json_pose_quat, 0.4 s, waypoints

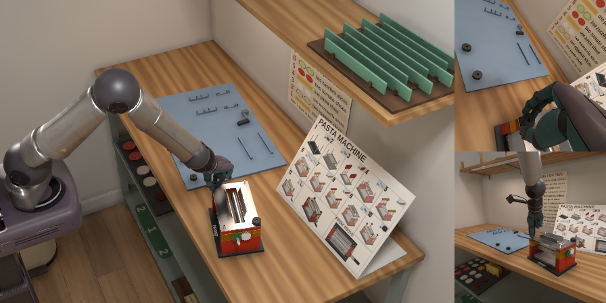R 556 -27 132, -1 1 -100, 85 52 -1, 17, tips 14 30 124, 24 61 126, 6 62 125, -10 41 56, -22 42 51. Base. Camera 64 -1123 1290, 33 68 -65, 89 -45 -1
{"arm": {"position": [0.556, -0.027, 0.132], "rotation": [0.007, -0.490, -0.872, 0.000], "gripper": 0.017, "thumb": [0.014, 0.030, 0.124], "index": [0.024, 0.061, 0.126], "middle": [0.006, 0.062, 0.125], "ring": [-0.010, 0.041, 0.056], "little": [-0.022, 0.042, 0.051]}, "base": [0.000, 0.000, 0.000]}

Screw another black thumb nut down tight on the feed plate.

{"arm": {"position": [0.555, -0.027, 0.132], "rotation": [0.006, -0.697, -0.717, 0.002], "gripper": 0.002, "thumb": [0.017, 0.046, 0.119], "index": [0.022, 0.053, 0.123], "middle": [0.006, 0.056, 0.123], "ring": [-0.010, 0.043, 0.055], "little": [-0.021, 0.042, 0.051]}}
